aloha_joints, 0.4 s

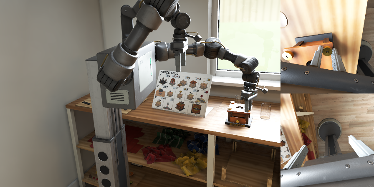R joints 142 7 -89 119 -66 47 -147, 316 -19 467, 0 0 -100, 0 -100 0, 110. L joints 94 26 -126 55 -63 22 -85, 646 367 112, -1 0 -100, -49 -87 0, 24. Torso joints 828. Base. Camera 555 -1208 755, -34 88 -33, 94 34 -6
[1.641, 0.446, -2.199, 0.963, -1.102, 0.384, -1.491, 0.22, 2.471, 0.127, -1.559, 2.074, -1.146, 0.823, -2.572, 1.00, 0.828, 0.000, 0.000, 0.000]

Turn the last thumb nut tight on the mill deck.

[1.666, 0.442, -2.246, 0.987, -1.069, 0.410, -2.390, 0.00, 2.479, 0.130, -1.558, 2.066, -1.149, 0.833, -2.581, 1.00, 0.824, 0.000, 0.000, 0.000]
